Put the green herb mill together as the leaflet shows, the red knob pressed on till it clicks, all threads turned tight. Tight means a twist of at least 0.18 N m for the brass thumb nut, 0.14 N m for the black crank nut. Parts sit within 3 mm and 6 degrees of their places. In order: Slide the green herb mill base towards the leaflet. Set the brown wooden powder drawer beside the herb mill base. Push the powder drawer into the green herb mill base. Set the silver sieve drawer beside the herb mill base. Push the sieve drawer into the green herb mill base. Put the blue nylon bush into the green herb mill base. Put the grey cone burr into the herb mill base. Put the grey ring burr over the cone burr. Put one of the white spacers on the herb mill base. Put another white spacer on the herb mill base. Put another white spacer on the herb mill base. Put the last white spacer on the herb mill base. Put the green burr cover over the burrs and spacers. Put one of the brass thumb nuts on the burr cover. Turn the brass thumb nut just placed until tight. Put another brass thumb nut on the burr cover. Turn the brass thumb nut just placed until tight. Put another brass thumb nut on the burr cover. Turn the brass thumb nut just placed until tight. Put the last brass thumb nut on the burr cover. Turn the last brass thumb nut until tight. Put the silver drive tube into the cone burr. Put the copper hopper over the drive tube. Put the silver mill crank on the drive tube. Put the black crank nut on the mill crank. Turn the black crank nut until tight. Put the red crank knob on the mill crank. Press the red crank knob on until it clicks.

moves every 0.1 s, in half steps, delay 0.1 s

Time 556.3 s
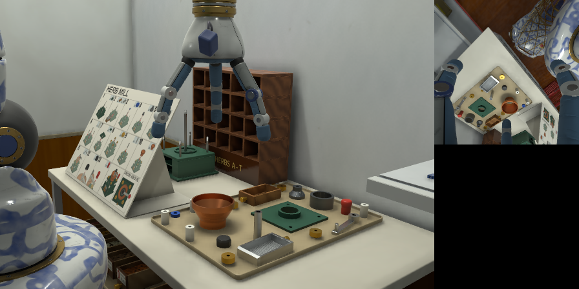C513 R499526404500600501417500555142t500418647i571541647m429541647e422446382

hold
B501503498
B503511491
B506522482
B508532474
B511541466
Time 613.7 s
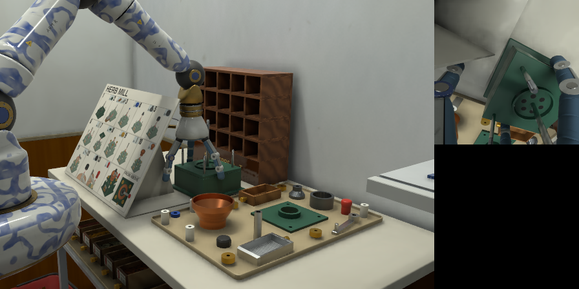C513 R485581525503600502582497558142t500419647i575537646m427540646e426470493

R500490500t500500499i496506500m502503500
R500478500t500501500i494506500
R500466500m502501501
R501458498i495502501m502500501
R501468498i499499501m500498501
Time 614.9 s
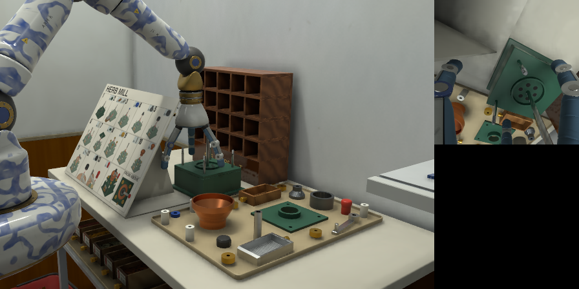C513 R485573525502600502582497557142t500418646i571541646m429541647e423466490

hold
hold
hold
R502474501t500504500i496498500m503498500
R506450502t500510500i491495500m508495500
R512432503500498500500t500512500i490494500m510494500
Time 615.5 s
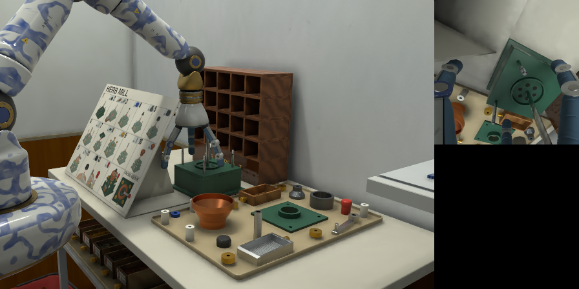C513 R485571525502600502582497557142t500419647i570541647m430541647e423466490

R517426507499496502500t500510500i490494500m509495499
R522420512498496501500t500507500i490494500m509495499
R524418512498494501500t500505500i490494500m509494500
R531420508497494503500t500505500i490494500m510494500
R540428496497496503500t500506500i490494500m511494500
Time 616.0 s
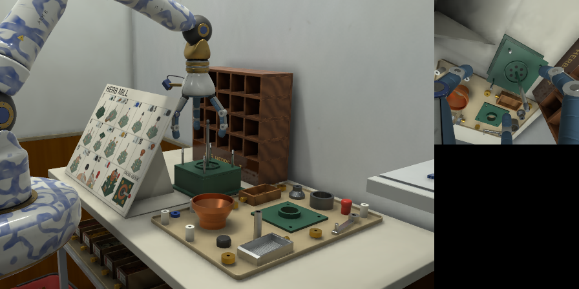C513 R489551527502600501580498560111t500435647i553531647m446532647e422463486

R552454476t500508500i490494500m510494500
R561482456t500508500i491495500m510494500
R567502443t500509500i496498500m504497500
R567510441t500509500i496498500m504498500e539518494
R559524447t500509500
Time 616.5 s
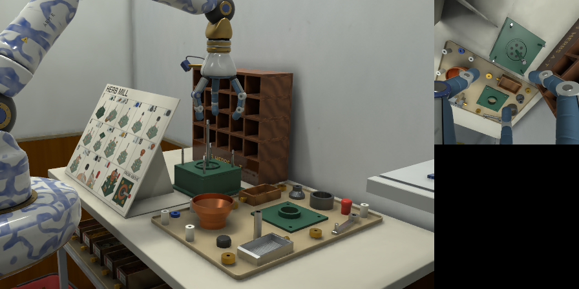C513 R503541520500600500579500562082t500446647i540523647m460523647e431466484

R553538456t500502499i494496499m507496499
R543554470500498500500t500516497i477487493m523487493
R532564481t500502500i499499500m501499500
R526568488t500500501i507504502m493504502
R523568490i512507503m488507503
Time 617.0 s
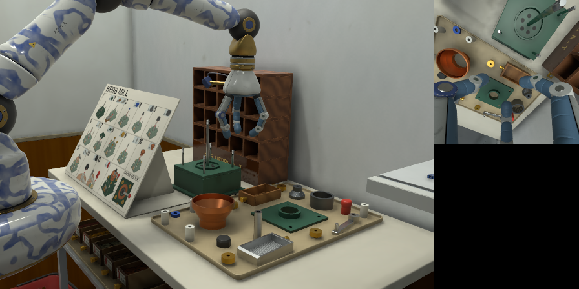C513 R515553510499600500578501562050t500461645i526515644m474515644e441472484

R523570492
R521568491
R517556492
R512542493
R509526496
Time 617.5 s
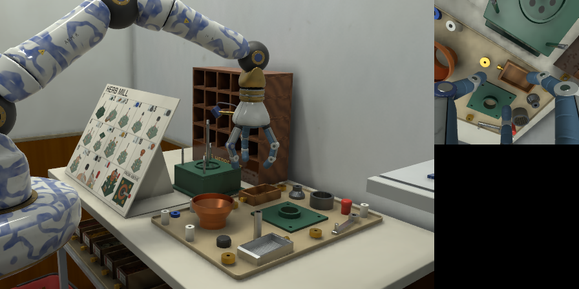C513 R521570508499600500578501562071t500456647i538522647m462522647e448480486

R504514499
R502506501
hold
hold
hold
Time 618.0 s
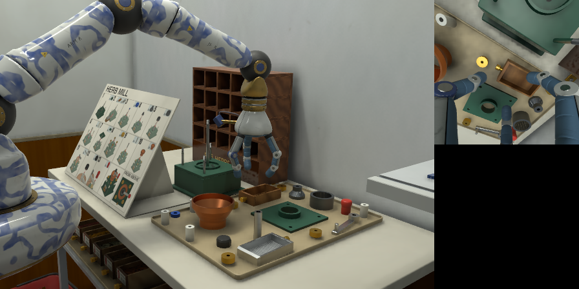C513 R523574507500600500578500562071t500456647i538522647m462522647e450482486

R499520502
R501544504
R501560504
R501560504e508530517
R499552502
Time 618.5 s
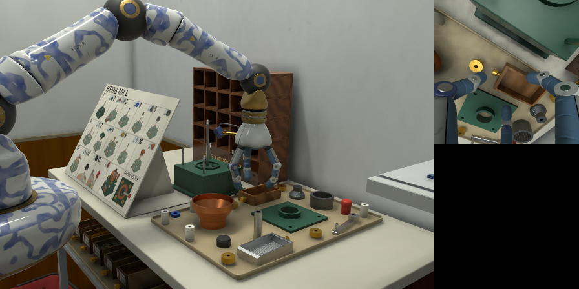C513 R523583508500600500578500562071t500456647i538522647m462522647e451486487

R500540500
R499522498
hold
hold
hold
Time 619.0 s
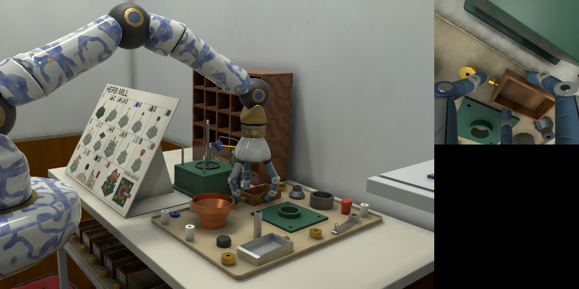C513 R523590508500600500578500562071t500456647i538522647m462522647e453490489

Rt500503500i497498500m502499500
Rt500505500i496497500m504498500
Rt500505500i496497500
Rt500505500i495497500m504497500
Rt500501500i499500500m501500500
Rt500505499i494497499m506497499
Rt500509498i488494497m512494497
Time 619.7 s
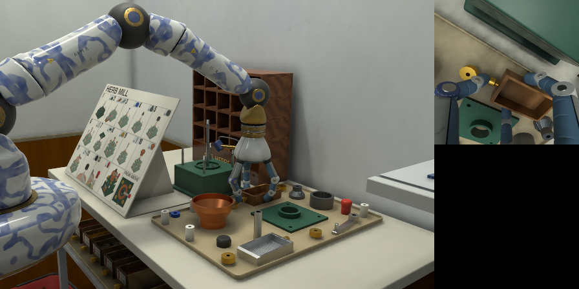C513 R523590508500600500578500562063t500461647i535519647m465520647e453490489

Rt500512497i484492495m516491495
R500494500t500510497
R500470500
R499438502m515494496
R494406507501504498500t500507498
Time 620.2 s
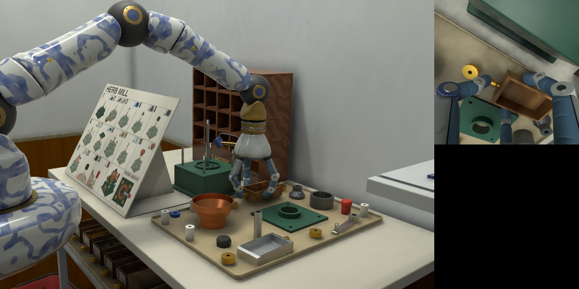C513 R523586508500600500578500562058t500465646i533518646m466518646e452489489

R484388514500512500500m516494496
R473380524500526500500
R465380532500538500500
R458380541500546500500
R455384546499546502500i484495496m516494496
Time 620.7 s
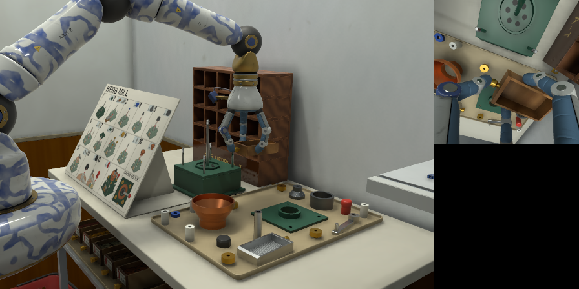C513 R517557514501600500589499545058t500465646i533518646m466519646e443477487

R448394555499548502500
R439410565498550499500
R430436579498550499500e451492530
R422464591500552500500e453502537
R421502597500552500500m517495496e454510540
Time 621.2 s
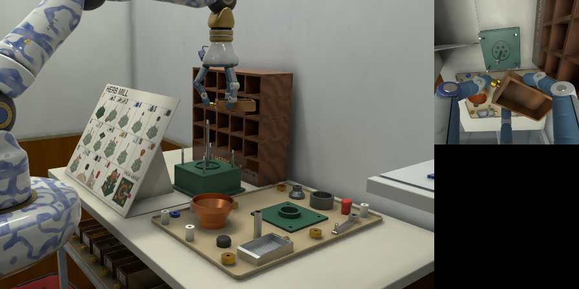C513 R501534531501600499600499502057t500466646i533518646m466518646e430470491

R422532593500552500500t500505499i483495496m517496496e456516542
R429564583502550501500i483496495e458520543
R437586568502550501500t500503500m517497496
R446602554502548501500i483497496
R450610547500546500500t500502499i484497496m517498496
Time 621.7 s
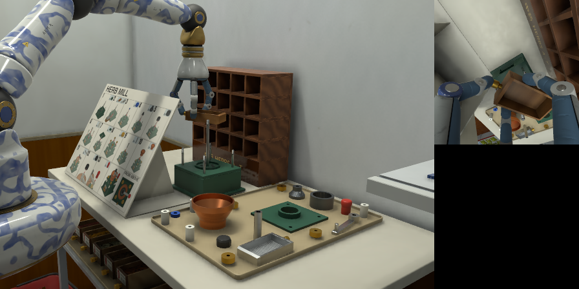C513 R482548552500600499590500457055t500468645i533517646m466518646e419475502

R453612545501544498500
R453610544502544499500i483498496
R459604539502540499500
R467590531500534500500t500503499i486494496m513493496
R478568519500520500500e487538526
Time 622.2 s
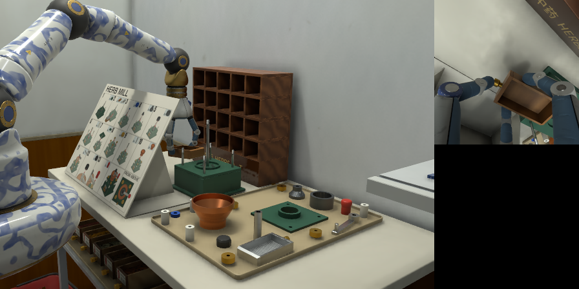C513 R470577563500600499568499426055t500470645i533517646m467519646e413486512

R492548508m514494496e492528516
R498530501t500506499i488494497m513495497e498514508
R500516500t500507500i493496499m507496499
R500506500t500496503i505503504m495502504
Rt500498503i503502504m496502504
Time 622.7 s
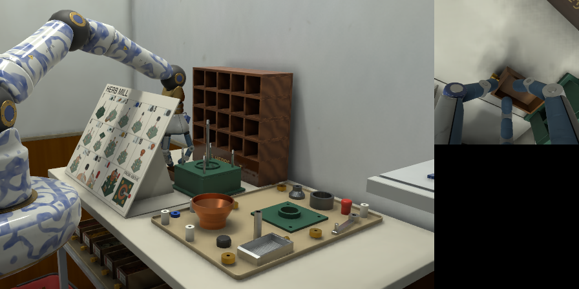C513 R468586565500600499563500422025t500477644i517509642m483510642e411492516

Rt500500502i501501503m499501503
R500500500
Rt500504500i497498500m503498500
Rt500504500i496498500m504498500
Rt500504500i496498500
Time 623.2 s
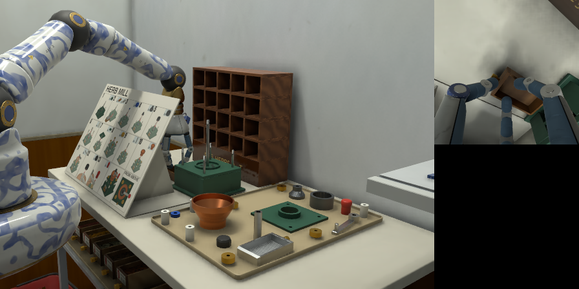C513 R468587565500600499563500422028t500477646i519511646m481511646e412493516

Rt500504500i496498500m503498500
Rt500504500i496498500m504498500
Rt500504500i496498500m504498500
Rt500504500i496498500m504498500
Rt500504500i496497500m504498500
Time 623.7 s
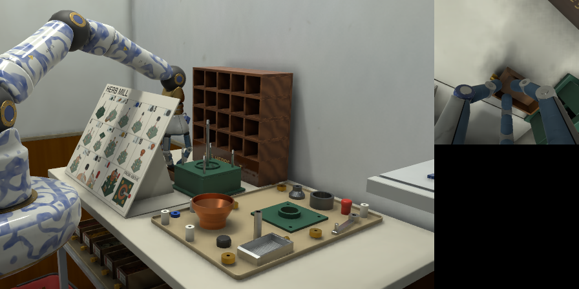C513 R468587565500600499563500422016t500483646i513508646m486508646e412493516

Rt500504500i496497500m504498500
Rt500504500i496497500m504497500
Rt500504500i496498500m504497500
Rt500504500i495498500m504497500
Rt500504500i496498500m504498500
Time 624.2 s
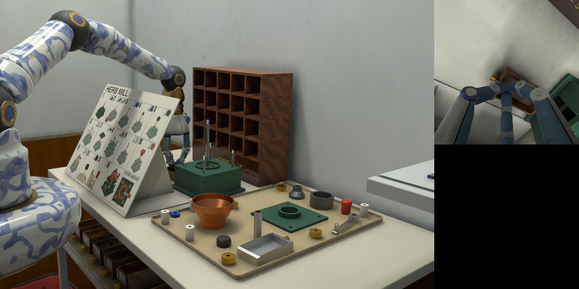C513 R468587565500600499563500422003t500490646i507504647m492505647e412493516

R501498498500502500500t500497500i505503500m497502500
R499496498500506500500t500489500i510506499m492505500
R497494495500510500500t500485499i514508499m487508499
R495492495501510498500t500483500i516509500m484509500
R497494495501508498500t500483500i516509500m483510500
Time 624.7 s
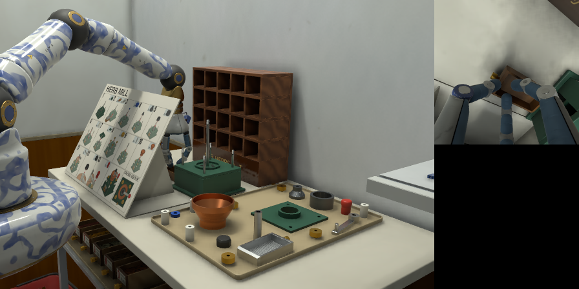C513 R468586564500600500559500420024t500479646i517510646m483510646e411492516

R499496498500506500500t500483500i516509500m483510500
Rt500486500i514508500m486508500
Rt500491500
R501500498
hold
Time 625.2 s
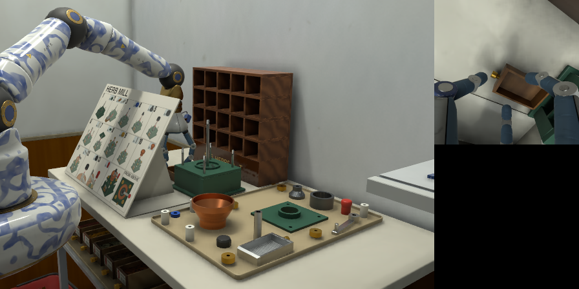C513 R467585564500600500557500418069t500457646i537521647m463521647e410491516

hold
R500514500
R500528500
R500534500
R500530500502498501500
R500518500
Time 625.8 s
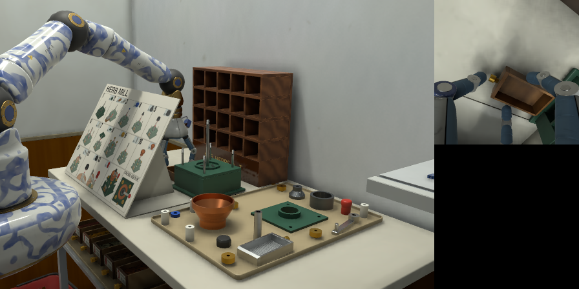C513 R467590564500600499557499418071t500456646i538522647m462522647e411493517

hold
hold
hold
Rt500505500i496498500m504498500
hold
Rt500505500i496498500m504497500
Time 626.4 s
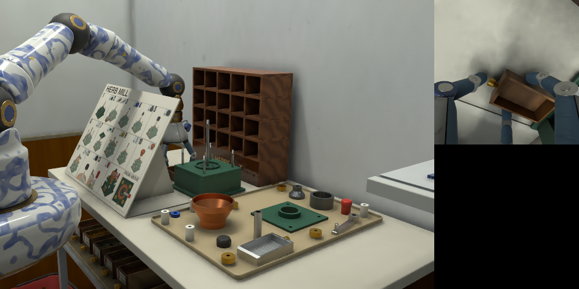C513 R467592564500600500557500418067t500459647i536521647m464521647e411494517

Rt500505500i496497500m504497500
Rt500502500i497498500m503499500
Rt500505499i492495498m508496498
Rt500509497i486493496m514493496
Rt500510497i485493495m515492495
R500492500
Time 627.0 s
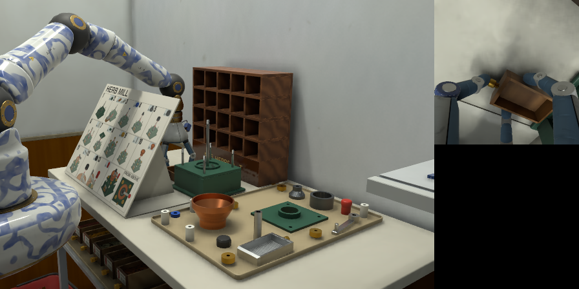C513 R467592564500600500557500418059t500464646i534518646m466519646e411494517

R502480501500498500500
R503474503500492500500i486494496m515494496
R505480503500488500500
R505488503498488499500
hold
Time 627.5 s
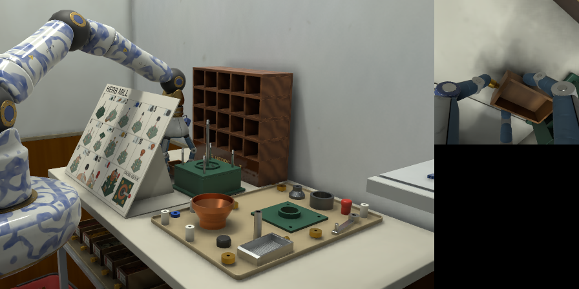C513 R468588565500600500562500422059t500464646i533518646m466518646e412492516

hold
hold
R501500498
R502502494i485495496m515495496
R504504493
R504506491
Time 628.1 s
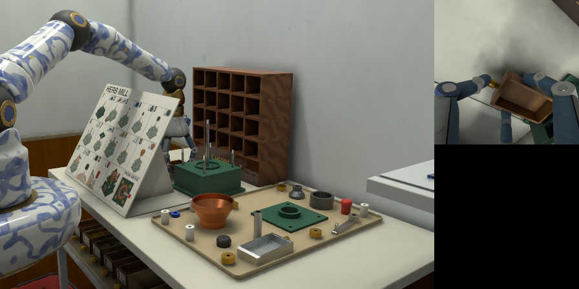C513 R469588564500600500563500423059t500464646i533518646m466518646e412493516

R504508491
R504506491
R504502491498500499500
R506500491m516496496
R507500489
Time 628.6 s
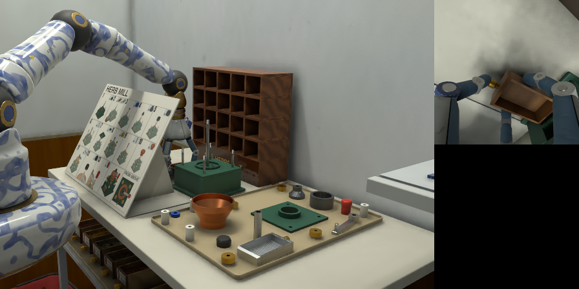C513 R470590562500600499563499423059t500464646i533519646m466518646e413492516

R507500489
R507498489
R508498492
R508500492
R506500491
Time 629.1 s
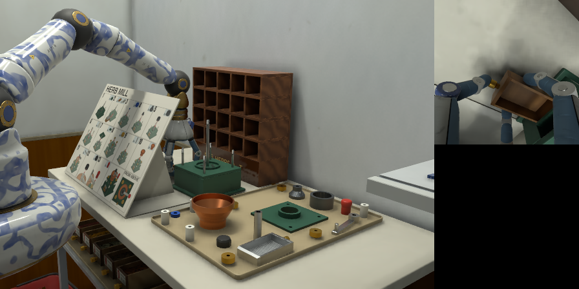C513 R472590559500600499563499423059t500465646i534519646m467519646e414492515

R507500489t500507498i484496496
R507498489
R507500489
R507500489
R507500489
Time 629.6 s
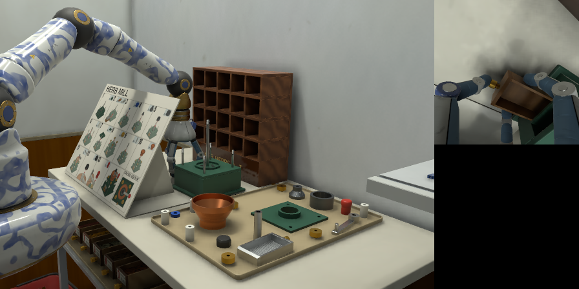C513 R474590557500600499563499423059t500465645i533519646m467519646e415491515

R508498492
R508498492
R506498491
R504500493
Rt500506499m516496496
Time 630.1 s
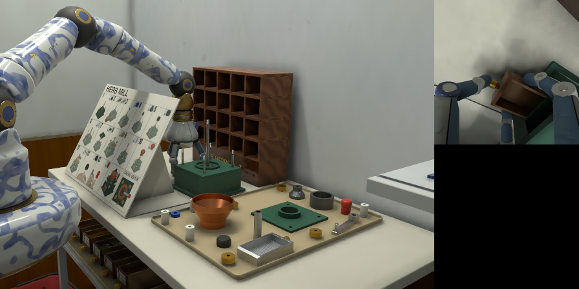C513 R476590555500600499563499423059t500465645i533519646m467519646e416490514

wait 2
Rt500504499i489497498m510497498
Rt500501500i497499500m502499500
Rt500499500i501500500m499500500
Rt500498500i501501500m499500500
Rt500498500i501501500m499501500
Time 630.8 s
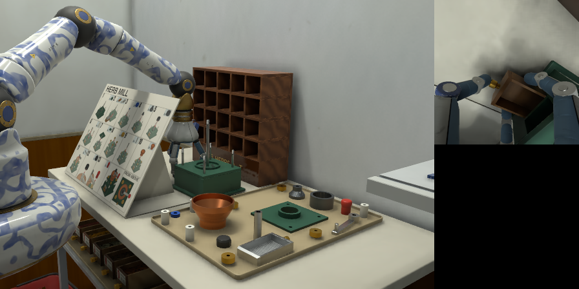C513 R476590554500600499563499423062t500464646i535520646m465520647e416490514

Rt500497500i502501500m499501500
Rt500493500i505503500m495504500
Rt500493500m495503500
Ri503502500m497502500
Rt500497501m499500500
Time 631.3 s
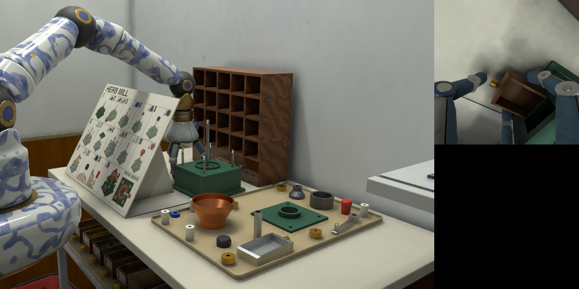C513 R476590554500600499563499423074t500456646i539523646m461523647e416490514

hold
R497500503502500501500
R491498510
R480498522502500501500
R469500537
R461500554
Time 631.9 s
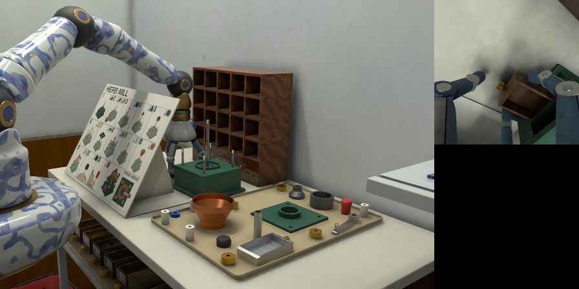C513 R473590558500600500563500423076t500454647i540523646m460523647e415490514

R462500565499494498500e476528519
R487502565495478497500e498548522
R514502555493468496500
R529502530495472497500
R529500501497484497500
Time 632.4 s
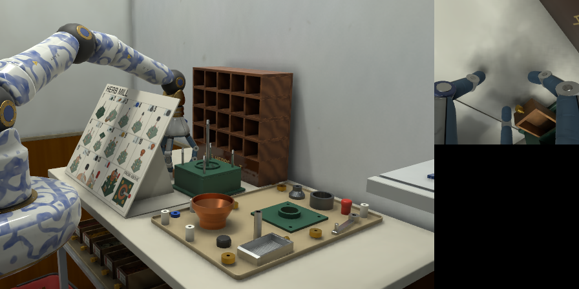C513 R470590572503600496575495433076t500454647i540523646m460523647e414500519

R529500477
R532500463
R536500456
R535500453m500501500
R531500461
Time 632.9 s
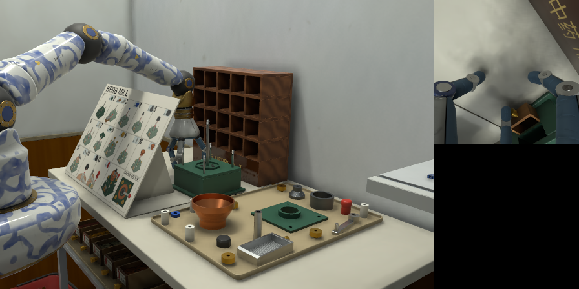C513 R478590565504600495577494437076t500454647i540523646m460522646e418500518

R525500469
R515498483
hold
Rm500504500
hold
R499498502t500501499i499499500m502503500
R497496505t500507499i492496499m509498499
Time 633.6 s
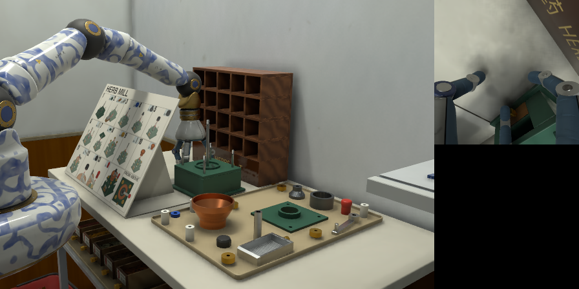C513 R482590560504600495577494437075t500454647i540523646m461519646e421497516

R495486505500498500500t500513498i484491497m517493497
R499460496500496500500t500500501i500500501m499502500
R505430483500496500500t500495501i506503501m493504501
R512400472499494502500
R513382466499492502500e494442467
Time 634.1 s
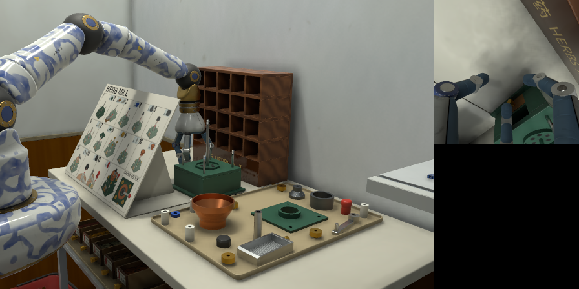C513 R482582559504600495578494438064t500458647i535520646m466520646e420493514

R517372461499492502500i501501500e495444465
R517370459498494501500
R523374452498494501500
R534386441498492501500
R551412423497490503500
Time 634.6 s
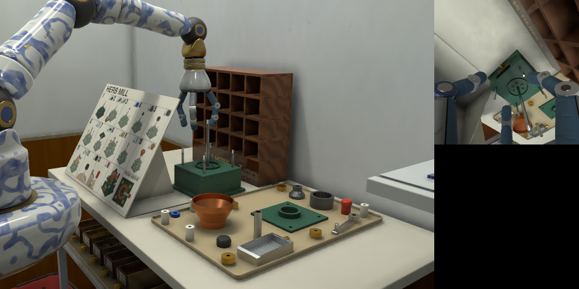C513 R487550549504600496582494444071t500456647i538522646m462522646e419478505

R569444404497490503500
R576480394499492502500
R573506387498492501500
R564526384498492501500
R553540384498492501500e526492474
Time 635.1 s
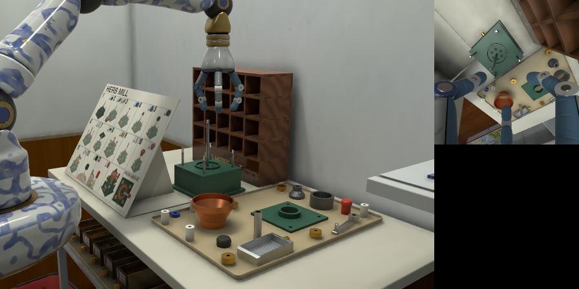C513 R503538525502600495587495451071t500456647i538522646m462522646e428472494

R544550381500492500500e523492475
R537554382500492500500
R535556381498492499500
R534558381498492501500
R533558383498492501500
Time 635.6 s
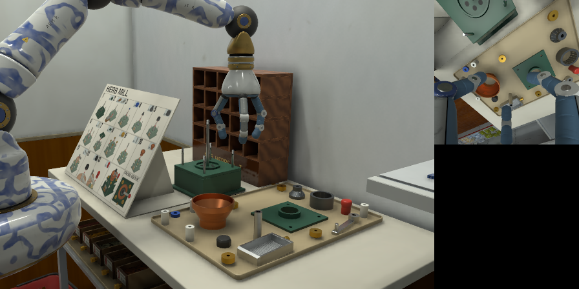C513 R515551494502600495590496457071t500456647i538522646m462522646e436470486

R535558381498492499500
R535556381500492500500
R534556385500492500500
R532552393498494499500
R527544406498494499500e544528468
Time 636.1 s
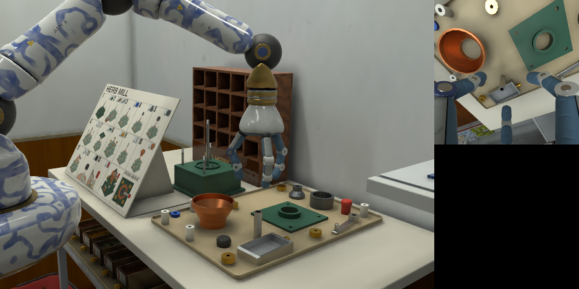C513 R525567463501600494593497464071t500456647i538522646m462522646e449474476

R520532431
R514522454500498500500
R507512473500498500500
R504506486
R501502496
